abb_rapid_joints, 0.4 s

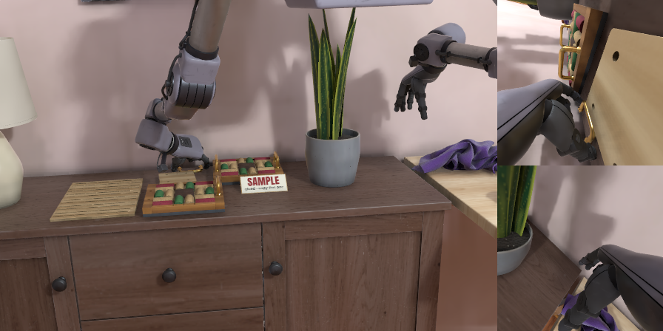R joints -37 28 137 9 -61 23, 301 -328 185, 0 1 -100, 100 0 0, 96, tips 15 -12 123, 26 105 124, 5 106 125, -16 106 122, -40 102 103. L joints 21 12 53 75 -54 -142, 581 242 15, 71 -8 -70, 1 99 -10, 55, tips 12 1 124, 25 -93 126, 5 -43 74, -11 -40 66, -27 -37 59. Torso joints 599. Base. Camera -1003 505 499, 92 -26 -29, -28 -96 -3
T_ROB_R: MoveAbsJ [-37.0,28.1,137.0,9.2,-61.0,23.2], vmax, fine, tool0;
T_ROB_R: g_MoveTo 96.0;
T_ROB_R: Set_thumb [15.0,-12.0,123.1];
T_ROB_R: Set_index [25.9,105.4,124.4];
T_ROB_R: Set_middle [5.0,106.3,125.3];
T_ROB_R: Set_ring [-16.1,106.2,121.7];
T_ROB_R: Set_little [-39.7,102.0,103.2];
T_ROB_L: MoveAbsJ [20.6,11.8,53.3,75.1,-54.2,-142.1], vmax, fine, tool0;
T_ROB_L: g_MoveTo 54.5;
T_ROB_L: Set_thumb [11.9,1.1,124.1];
T_ROB_L: Set_index [24.8,-93.5,125.6];
T_ROB_L: Set_middle [5.0,-43.4,73.9];
T_ROB_L: Set_ring [-11.3,-40.0,65.9];
T_ROB_L: Set_little [-27.0,-37.4,59.2];
Set_torso [599.2];
Set_base [0.0,0.0,0.0];

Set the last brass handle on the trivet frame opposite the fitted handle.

T_ROB_R: MoveAbsJ [-37.2,28.5,137.1,9.2,-60.9,23.6], vmax, fine, tool0;
T_ROB_L: MoveAbsJ [21.4,12.0,51.3,76.6,-54.9,-143.7], vmax, fine, tool0;
T_ROB_L: g_MoveTo 37.5;
T_ROB_L: Set_thumb [15.0,-5.2,124.3];
T_ROB_L: Set_index [23.8,-88.5,125.6];
T_ROB_L: Set_ring [-11.4,-39.9,65.7];
T_ROB_L: Set_little [-27.2,-37.3,58.6];
Set_base [-0.1,0.2,0.0];
